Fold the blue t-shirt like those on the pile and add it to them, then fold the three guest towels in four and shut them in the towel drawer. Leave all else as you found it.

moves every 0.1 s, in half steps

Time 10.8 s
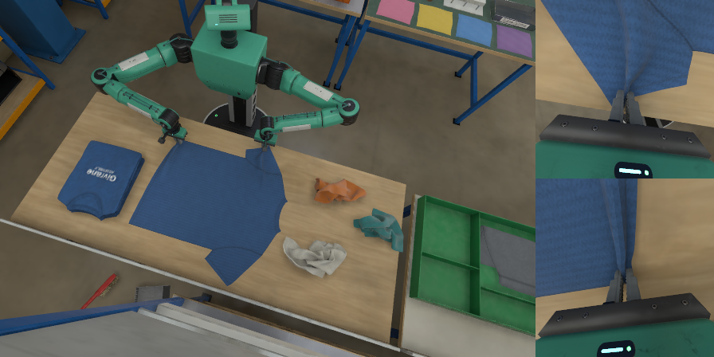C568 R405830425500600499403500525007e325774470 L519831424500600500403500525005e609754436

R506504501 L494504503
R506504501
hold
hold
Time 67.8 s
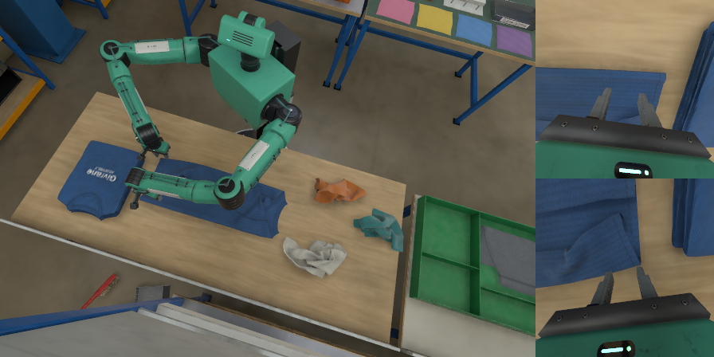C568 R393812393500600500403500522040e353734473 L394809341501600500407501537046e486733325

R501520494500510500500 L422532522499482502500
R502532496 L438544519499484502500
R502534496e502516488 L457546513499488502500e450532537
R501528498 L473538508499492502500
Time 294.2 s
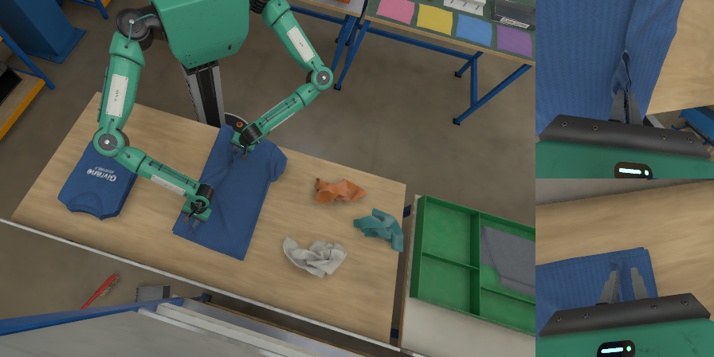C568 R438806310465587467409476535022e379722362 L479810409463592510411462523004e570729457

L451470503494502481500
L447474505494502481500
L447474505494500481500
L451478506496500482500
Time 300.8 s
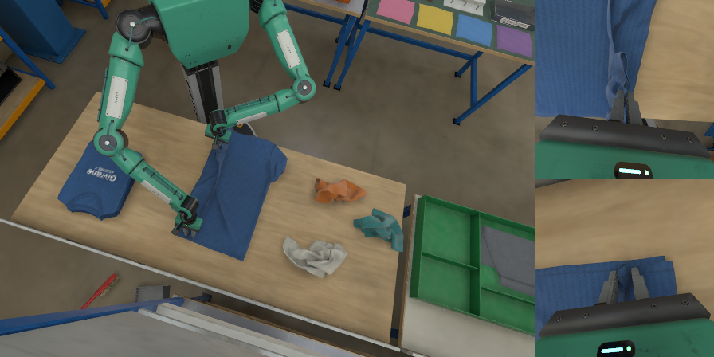C568 R435828302491593464403500525024e374730367 L459801410487599504404486525004e552725439

hold
hold
hold
R501496503500500500492
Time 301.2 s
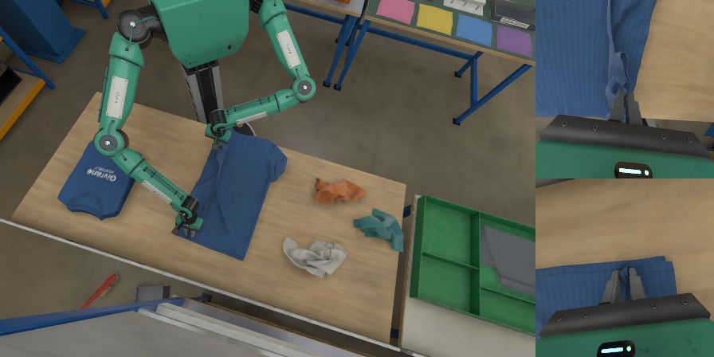C568 R435828302490593464403500525007e375730367 L459801410487599504404486525004e552725439

R501496503500500500492
R501498503500500500495
hold
hold
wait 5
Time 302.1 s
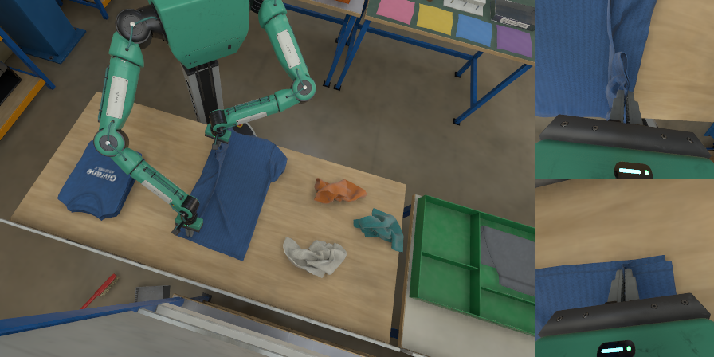C568 R435828302490593464403500525003e375730367 L459801410487599504404486525004e552725439

R496486503 L496492503
R492474502498500499500e488484493 L489484503499500502500
R486460501 L482478504500500504500
R481452501497500501500 L477474506502500505500
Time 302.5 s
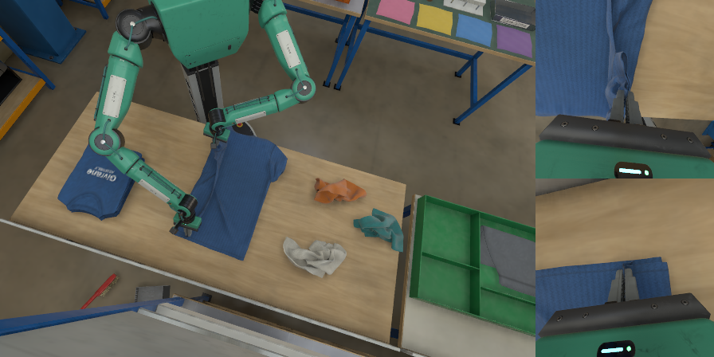C568 R434825302491592463403500525003e371727367 L457799410486599503404485525004e551725438

R476450503 L469472506502500505500e486492488
R470450504497500501500 L461474509502500505500e481494485
R460458506496498498500 L450482512501500507500
R454468509495498497500 L445492513502500508500
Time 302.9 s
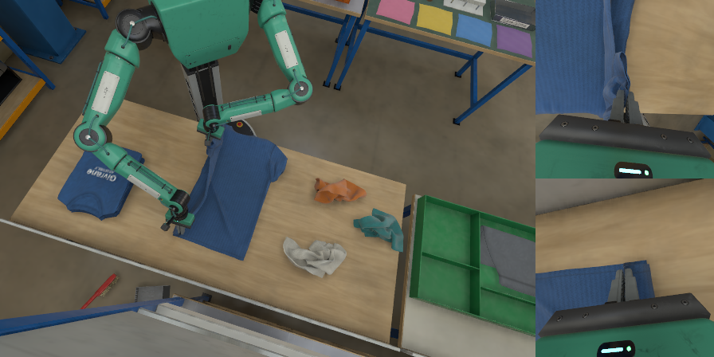C568 R426813302491592461403501525003e361721367 L448794411480598505405480525004e547725436

R450478512494498494500 L440498515502500508500
R450484512495496493500 L440500518501500507500
R450488512495496493500 L440502518501500507500
R449492514495496493500 L440506518501500507500
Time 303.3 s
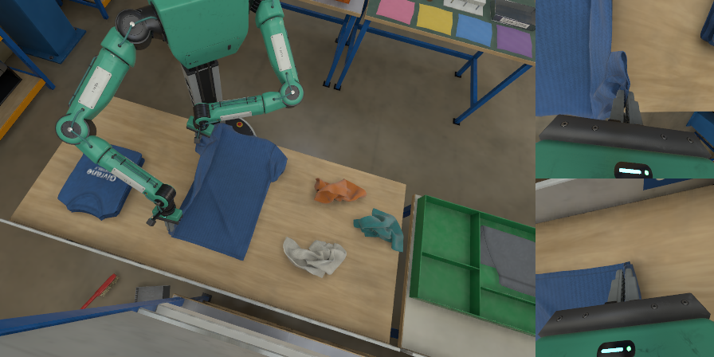C568 R417810304495590457403506523003e349717371 L437794414476597506406475524004e538729434

R451496515495496493500 L443508517501500507500
R454500514497496494500 L445512518501500507500
R458506511498496492500e469484515 L448520517e458516498
R460512510498496492500 L451528515500500504500e457518500
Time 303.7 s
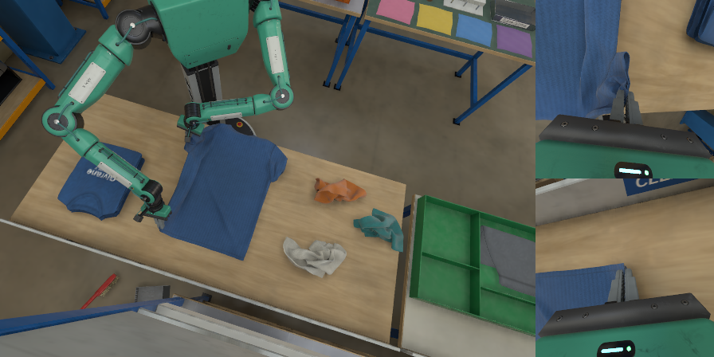C568 R405810306502589454403512519003e339713376 L422797417471595507408470524004e529734434

R465516510498498495500 L457534513
R469518511498498495500 L460538515501500503500
R475520509498496495500 L466538513500500504500
R476522510498496495500 L471538512
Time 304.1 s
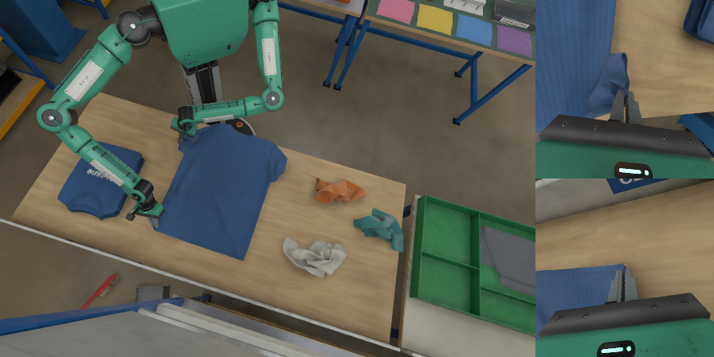C568 R398815308507588454403516517003e335712379 L413806420468595508409467524004e521739435

R481516506 L477532508501500503500
R488512505499500497500 L483522507
R495506504 L493510505
hold
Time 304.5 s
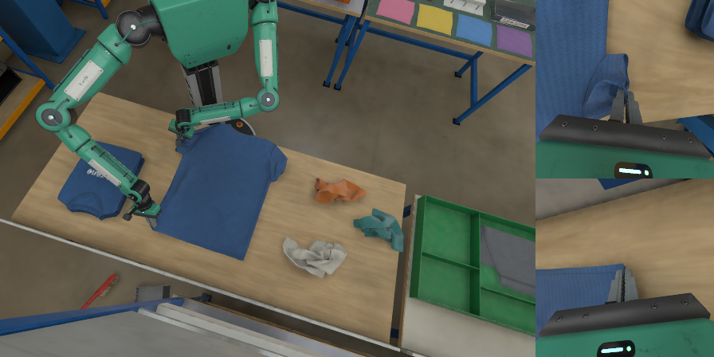C568 R395818308509588453403519516003e334713380 L409811421467594509409466524004e517742437

hold
L501498503
hold
hold
hold
